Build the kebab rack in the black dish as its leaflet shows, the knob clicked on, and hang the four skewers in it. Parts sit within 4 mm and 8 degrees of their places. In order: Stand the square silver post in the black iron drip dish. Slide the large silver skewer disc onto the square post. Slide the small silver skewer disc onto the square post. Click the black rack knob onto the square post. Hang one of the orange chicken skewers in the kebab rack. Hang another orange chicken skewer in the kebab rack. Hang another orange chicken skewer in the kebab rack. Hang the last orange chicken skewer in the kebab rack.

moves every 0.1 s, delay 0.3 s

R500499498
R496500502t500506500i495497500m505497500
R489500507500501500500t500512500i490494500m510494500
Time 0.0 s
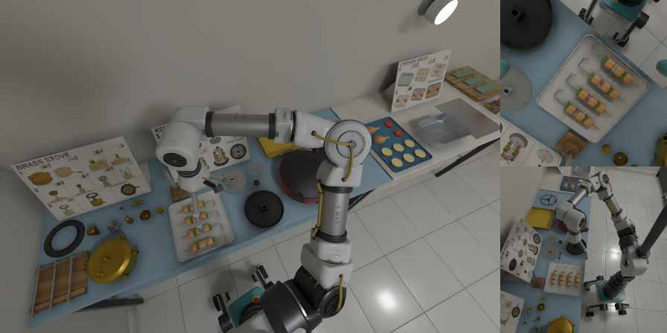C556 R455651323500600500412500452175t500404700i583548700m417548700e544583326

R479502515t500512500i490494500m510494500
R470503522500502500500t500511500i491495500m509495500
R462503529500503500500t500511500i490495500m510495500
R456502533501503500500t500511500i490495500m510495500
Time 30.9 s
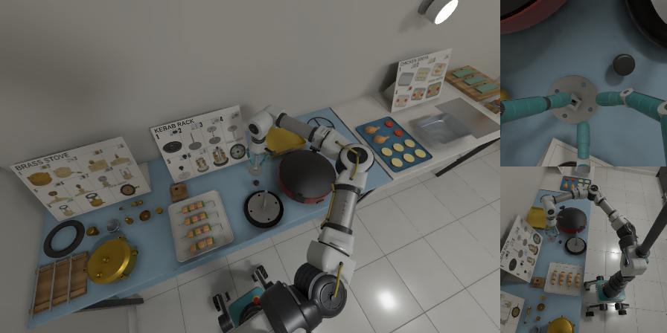C556 R502710394499600499406499466032t500477700i519511699m480511699e576629342

hold
R500508500501500499500
R501517502
R501526503
R501528503
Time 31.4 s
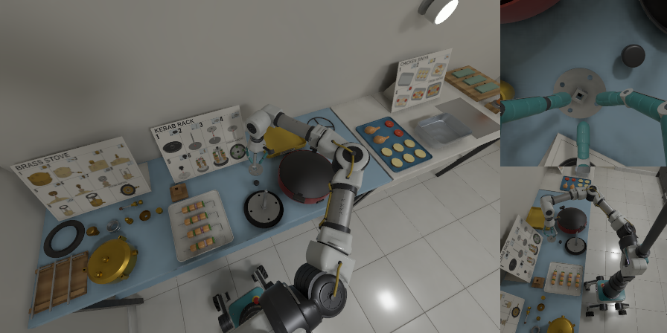C556 R501711396500600500406500466032t500477700i519511699m480511699e573630344

R501525501e497509503
R501519499
R500510498
hold
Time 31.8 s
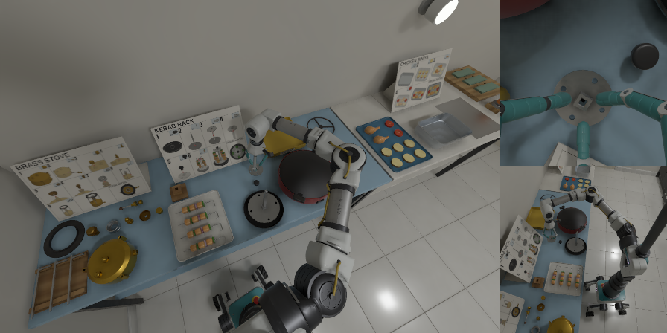C556 R502720398501600500406501466032t500477700i519511699m480511699e572633345

hold
Rt500503500i498499501m502500501
Rt500505500i496498500m504498500
Rt500505500
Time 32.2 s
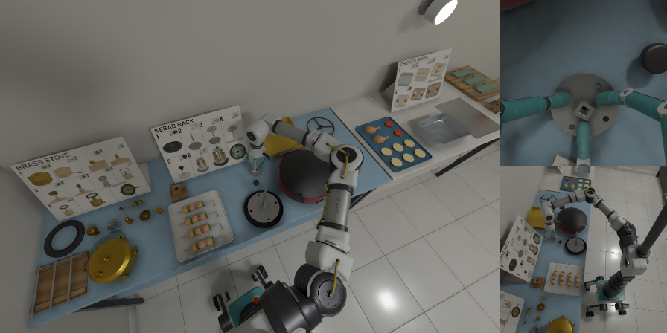C556 R502724398501600500406501466032t500477700i519511699m480511699e572634345

Rt500505500i495498500m505498500
Rt500505500i496498500m504498500
Rt500505500i496498500m504498500
Rt500505500i496497500m501500500
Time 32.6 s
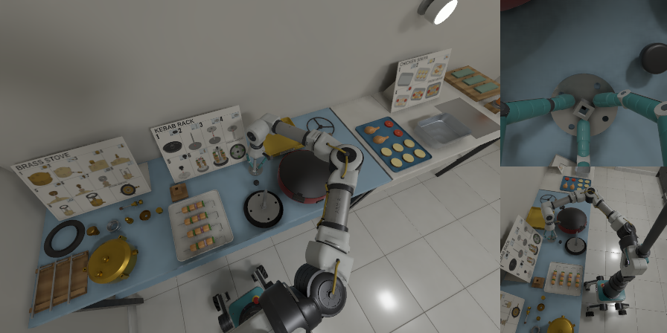C556 R502724398501600500406501466023t500483700i516509699m484509699e572634345

Rt500502499i498499499m502499499
Rt500506497i493496497m508496497
Rt500510496i487492495m514492495
Rt500512496i484491494m516491494
hold
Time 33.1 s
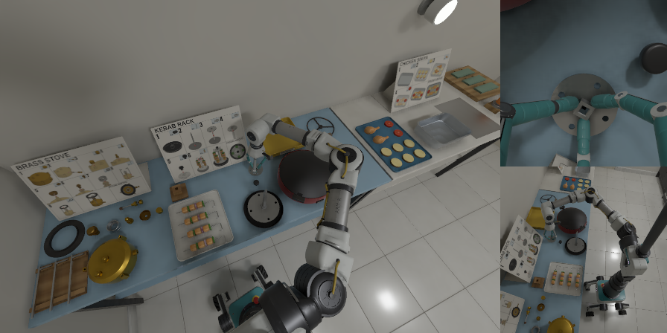C556 R502724398501600500406501466017t500487699i514508699m486508699e572634345

hold
R499498499
R499497499
R499494499
R500491498
R500487498
R500484498t500508497i484493494m516493494
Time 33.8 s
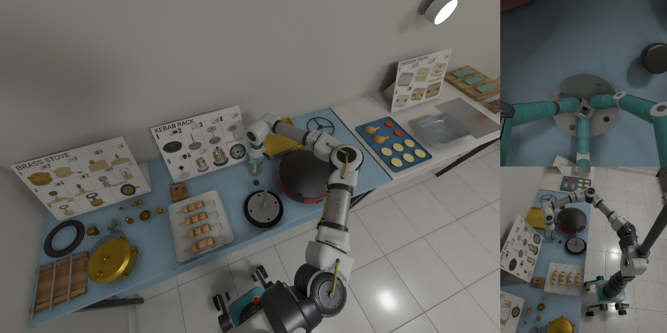C556 R502724398501600500406501466013t500490698i513507699m487507699e572634345

R499482499
R499482499
R500485498
R500489498
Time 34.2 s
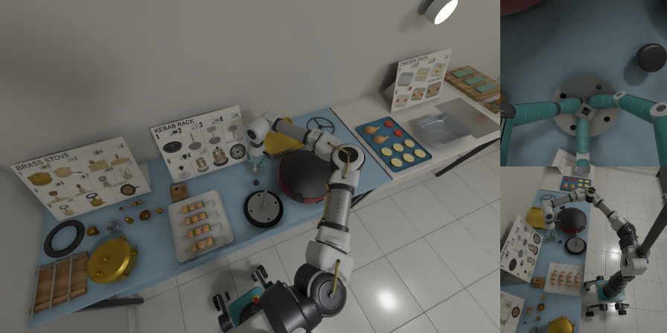C556 R502719398501600500406501466013t500490698i513507699m487507699e572632345

R500493498i484494494m517494494
R499496499
hold
hold
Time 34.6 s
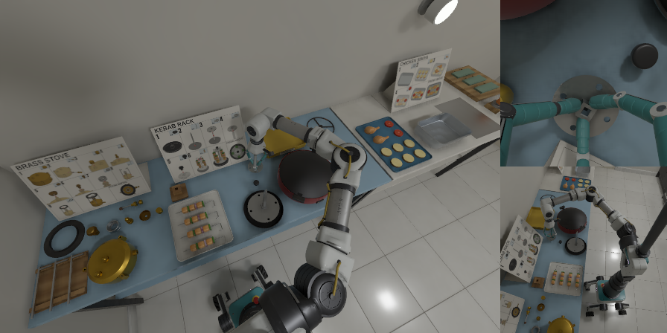C556 R502716398501600500406501466013t500490698i512507699m487507699e572631344

hold
R500490494i483495494
R501480489
R501466482500500501500
R501455476t500507498m518495494
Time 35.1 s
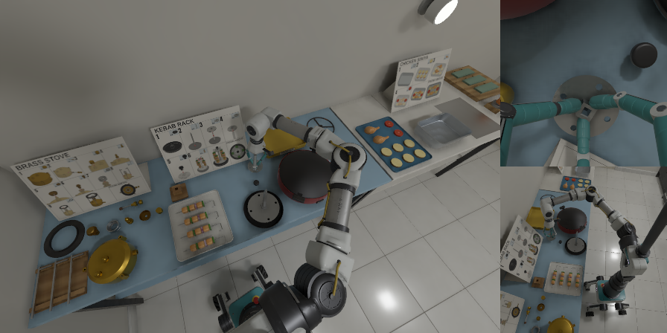C556 R502715398501600500406501466013t500491698i513507699m487507699e572631344

R501446472499501501500e514483489
R500442469499501501500e512482489
R499441467e510481489
R499442465499501501500e510483489
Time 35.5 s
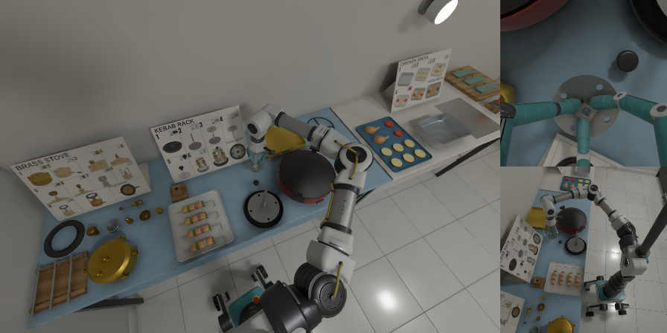C556 R502704392500600500406500466013t500491698i512507699m487507699e577626341

R499443462499501501500e510484489
R500446459499501501500e509484489
R502450454499501501500t500505498i483495494
R504457449499501501500
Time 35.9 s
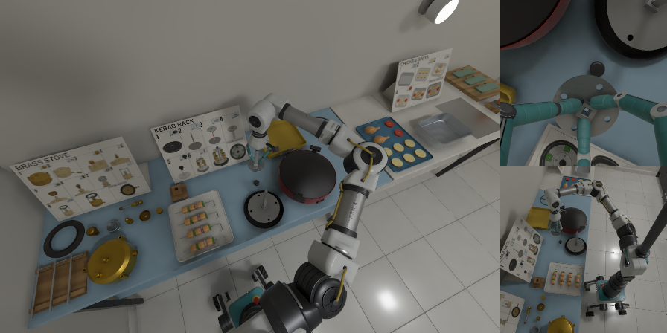C556 R502683381498600500406498467013t500491698i512508699m487508699e581619336

R507467447499501501500
R509477448m518495494
R509487456
R507493467499501500500
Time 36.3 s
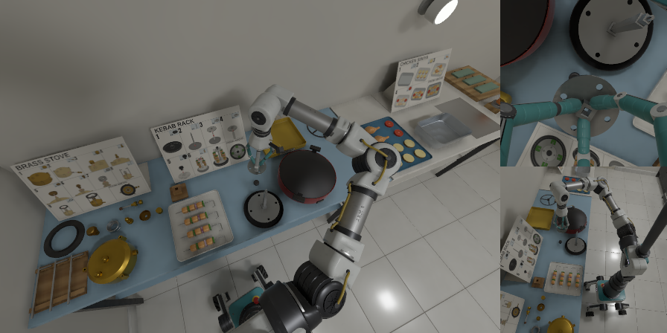C556 R502667365496600500405496468013t500491698i512507699m487508699e586615332

R504496481
R502498491t500505499
hold
Ri482496494
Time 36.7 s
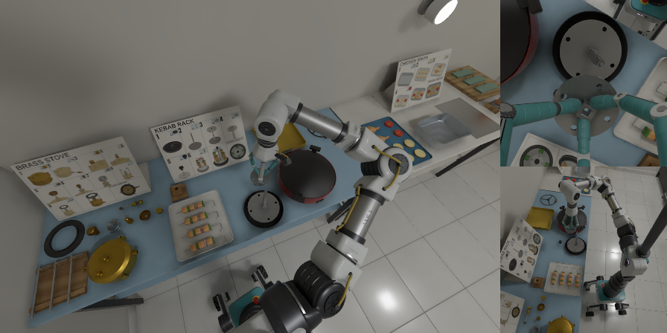C556 R505663351496600499405496469013t500491698i512507699m487508699e590616330

hold
R499498498m518496494
R500499496499500498500
R501500493498500496500t500504499
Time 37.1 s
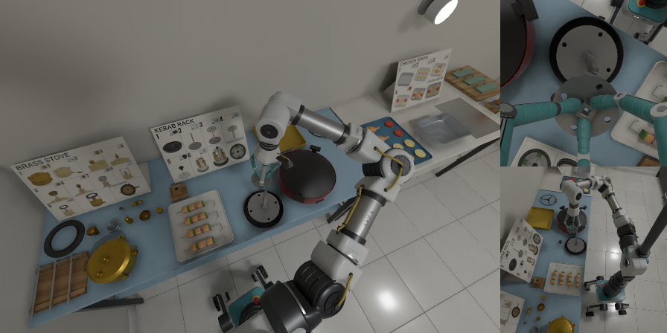C556 R505663350496600499405496469013t500490699i512508699m487508699e590616330

R502502489497500492500
R503503486496500490500e489491503
R504503484495499488500
R504503484495499488500
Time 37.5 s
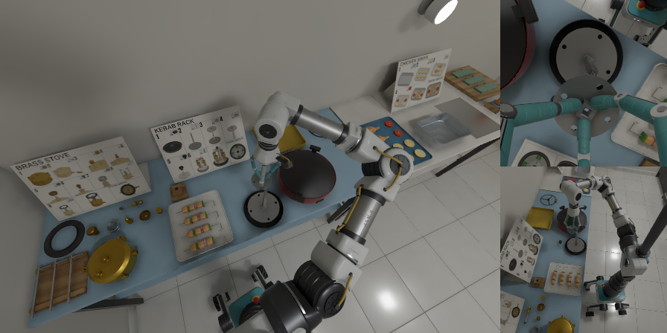C556 R505663349498600497405497469013t500491699i512508699m487508699e589616330

R503505487496500490500m519496494
R502508491497500493500
R501508494
R501507497
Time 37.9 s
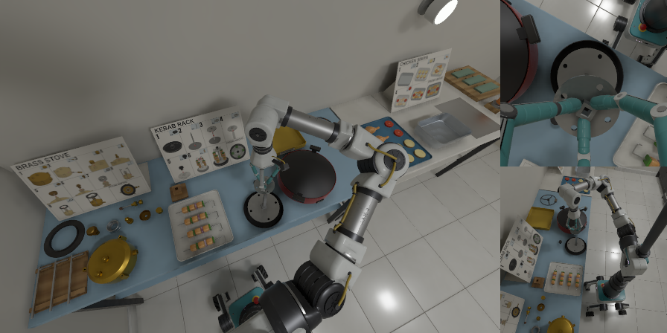C556 R508665343513599491406509469013t500491699i512508699m487508699e583611332

R500505498
R498504499
R498504499
R498504499
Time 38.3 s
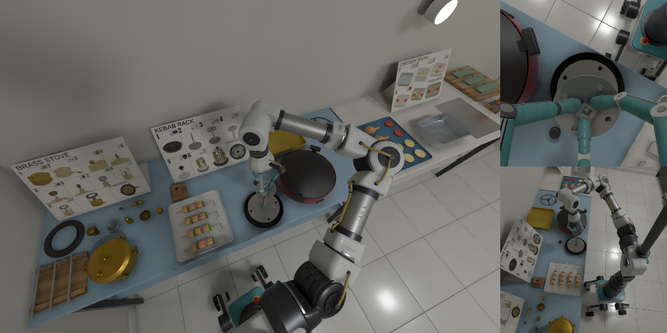C556 R509668342517598489406513468013t500491699i512508699m487508699e582612333

R499504499501500501500t500503499
R500503498502500503500
R502502497504500508500
R504502496506500512500
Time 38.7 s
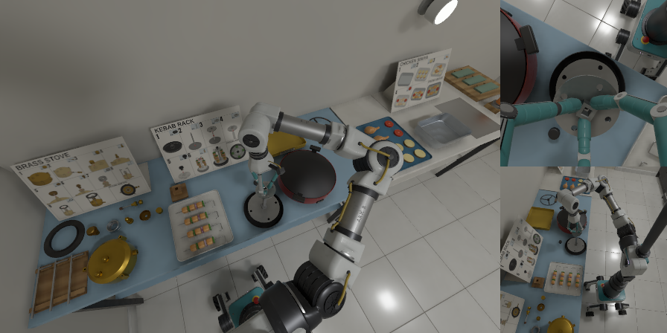C556 R509670342517598489406513468013t500491699i512508699m487508699e582612333

R506503496506500514500
R505504496506500513500
R503505497504500509500
R502505497
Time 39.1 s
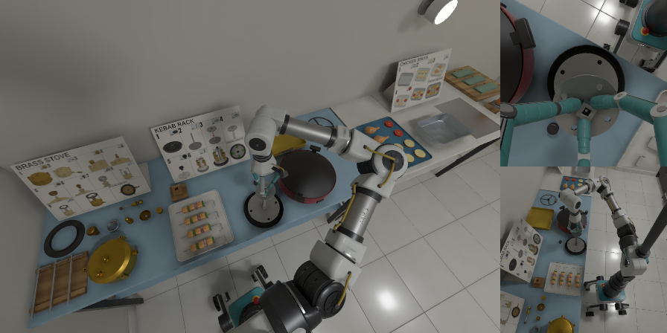C556 R509671342507600494405505469014t500490699i512508699m487508699e591618330

hold
R500501498
hold
hold
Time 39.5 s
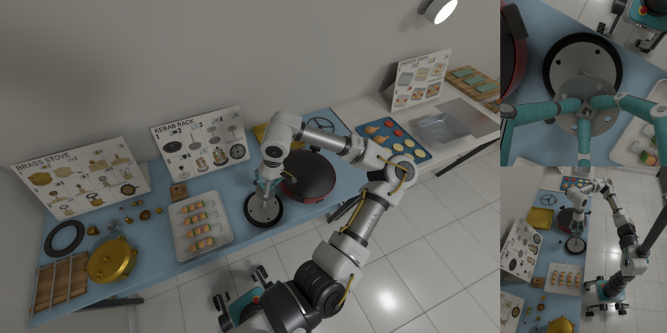C556 R509673342497600499405497469014t500490699i512508699m487508699e596622328

hold
Rt500502499i486497495m514497495
R499499499t500501500i495499499m505499499
Rt500499500i501500500m499500500
Rt500498500i501501500m499501500
Rt500498500i501501500m499501500
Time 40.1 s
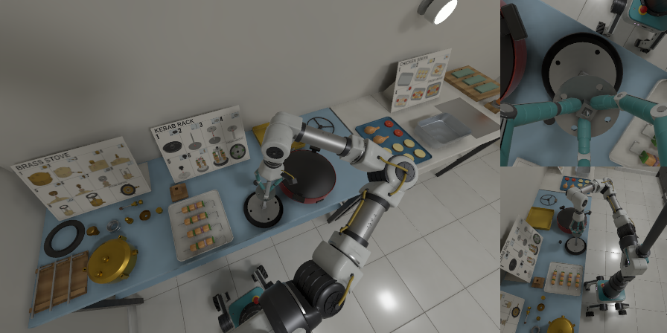C556 R509674342497600499405497469014t500490699i513508699m487508699e596622328

Rt500497500i502501500m498502500
Rt500492500i505503500m495503500
Rt500485501i509506500m491506500
Rt500485501i508505500m490505500
Rt500488501m493503501
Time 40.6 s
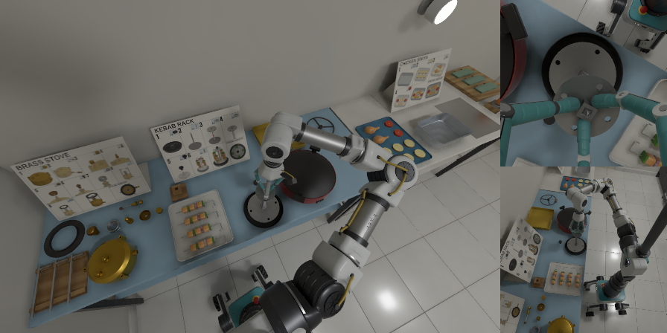C556 R509674342497600499405497469019t500488699i515509699m484510699e596622328

Rt500498500i501500500m499500500
Rt500499500i501500500m499500500
R500497498t500505499i495496499m506497499
R500489498t500521494i475485491m526485491
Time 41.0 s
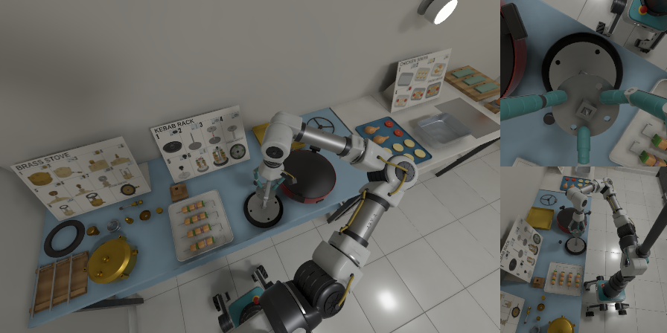C556 R509674342497600499405497469044t500471699i523514699m475514699e596622328

R498479500t500534488i460477482m541476482
R492471509500501500500t500495502i506504502m495503502
R485470520500502500500i513512505m488512505e483482505
R476479535501503499500e474480510
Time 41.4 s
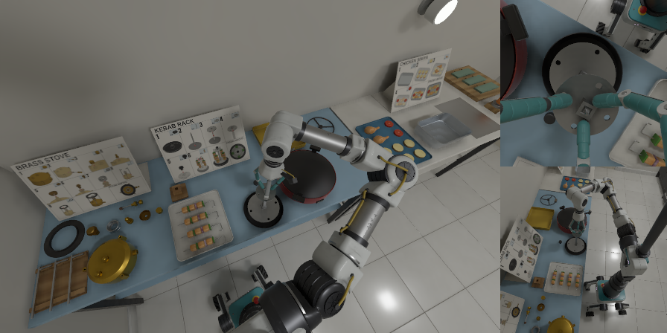C556 R509671342497600499405497469008t500492693i511502695m488503695e595621328

R470494546501504499500i507505502m493505502e469484514
R471515549501504499500t500499500m499500500e470494516
R477533546501504499500
R486548538501504500500
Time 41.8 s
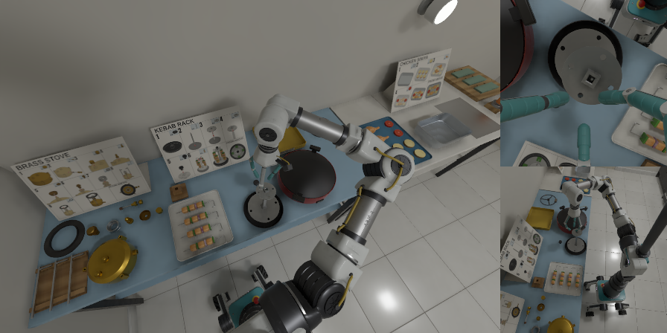C556 R504664350498600499404497471040t500474700i523513700m477514700e590616330

R493556531501504500500
R500561524501504500500
R504563519501504500500e504523507
R507561514501503500500
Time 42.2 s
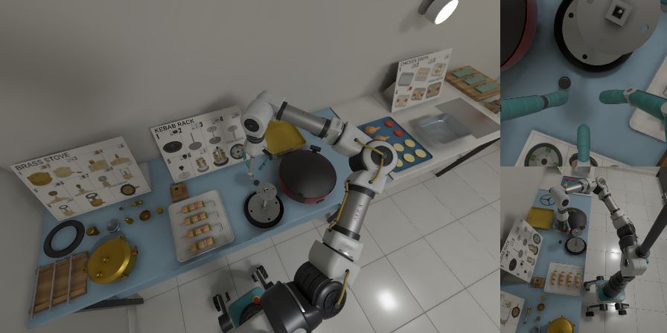C556 R497678367499600499403499477040t500474700i523513700m477513700e580617336

R508555511501503500500
R508544507
R506531505501502500500
R504516502
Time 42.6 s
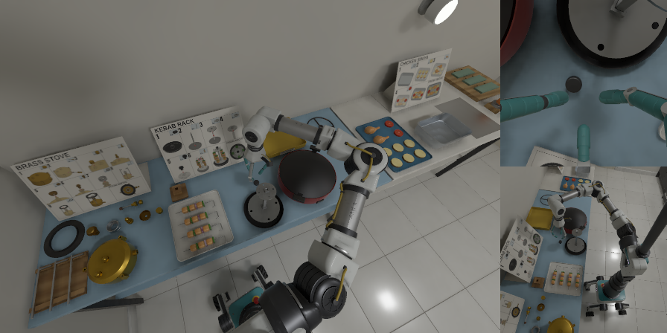C556 R499700374500600499402499481040t500474700i523513700m477513700e581625339

R501506499
hold
hold
hold
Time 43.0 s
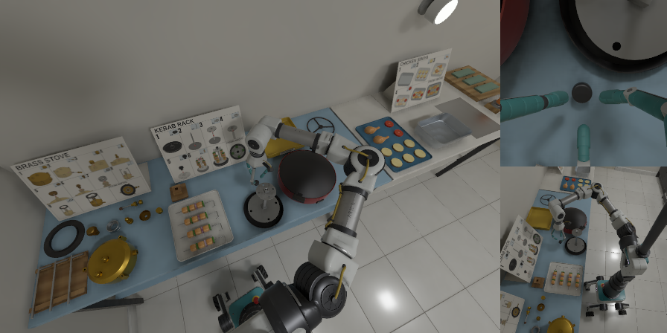C556 R501709375500600499402499482040t500474700i523513700m477513700e582628339

R501507499
R502516498
R502525498501500499500
R501527498
R501523498e498506502
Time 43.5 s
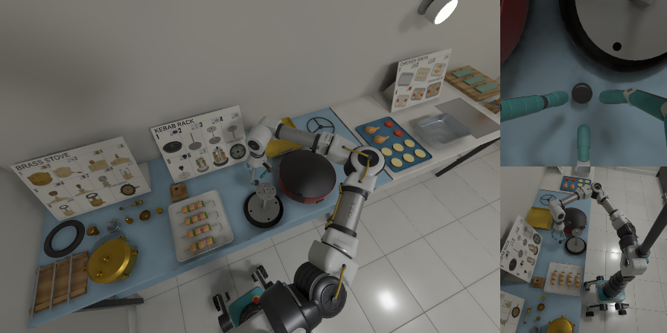C556 R501710375500600500402500482040t500474700i523513700m477513700e582629339

R500517498
R500509498
hold
hold
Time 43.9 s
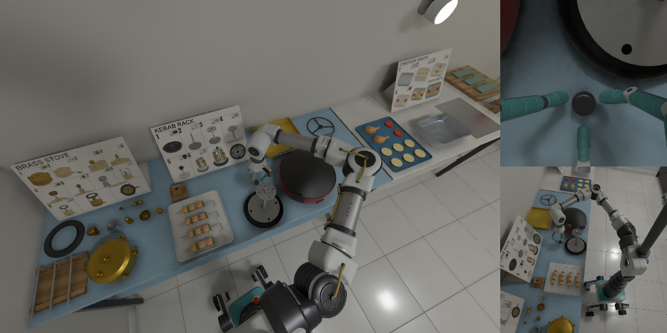C556 R502719375501600500402501482040t500474700i523513700m477513700e582631340

R500499499
hold
Rt500503500i497498500m503498500
Rt500505500i495497500m505497500
Rt500505500
Rt500505500i495497500m505497500
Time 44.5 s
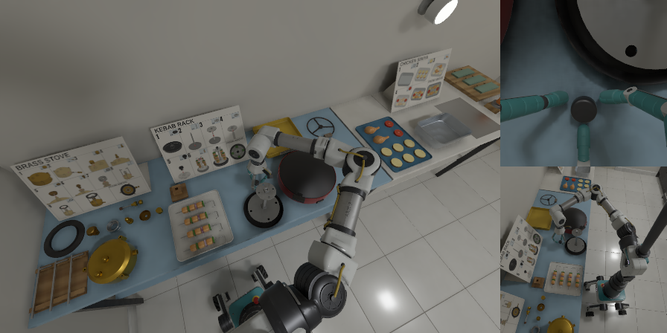C556 R502721375500600500402500482040t500474700i523513700m477513700e582631340

Rt500505500i495497500m505497500
Rt500505500i495497500m505497500
Rt500504499i495497498m505497498
Rt500511496i485491494m515491494
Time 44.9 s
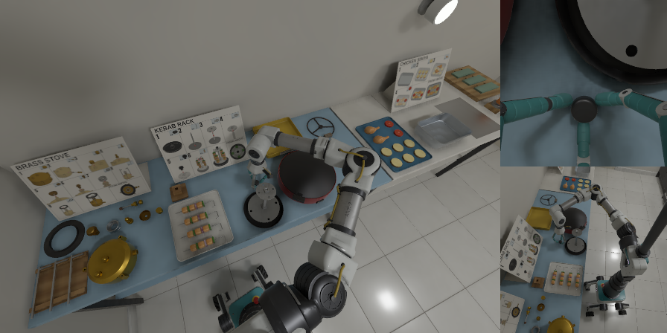C556 R502721375500600500402500482028t500480700i518510700m482510700e582631340

Rt500519493i476486489m525486489
Rt500521492i473485488m527485488
hold
Rt500519493m526484488
hold
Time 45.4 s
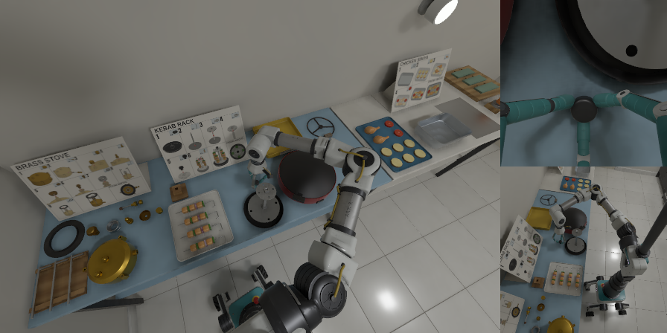C556 R502721375500600500402500482023t500483699i516509699m484509700e582631340

hold
R499496499
R499494499
R499491498
R500488498
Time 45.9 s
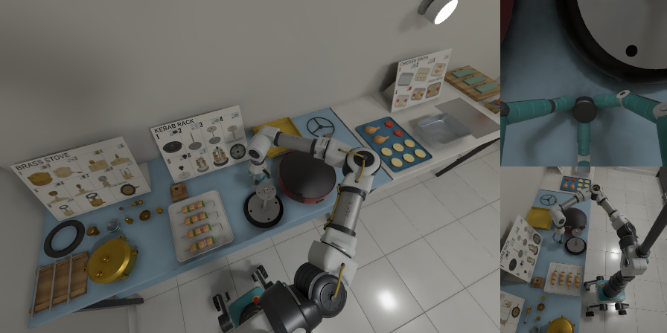C556 R502721375500600500402500482022t500484699i516509699m484510700e582631340

R500485498
R500483499
R500483499
R500486499
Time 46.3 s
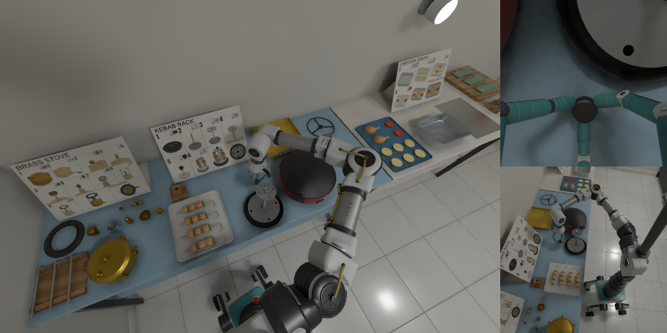C556 R502718375500600500402500482022t500484699i516509699m484510700e582631340

R499489499
hold
hold
R500498498
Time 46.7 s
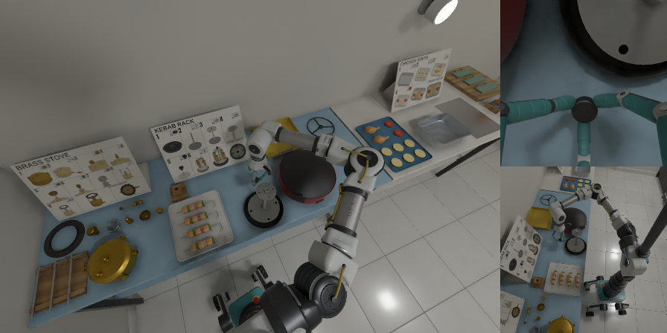C556 R502713375500600500402500482022t500484699i516509699m484510700e582629339

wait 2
R498491498500498500500
R496482497500496500500
R493469495500494500500
R491458494500492500500t500518494i473486489m527484488
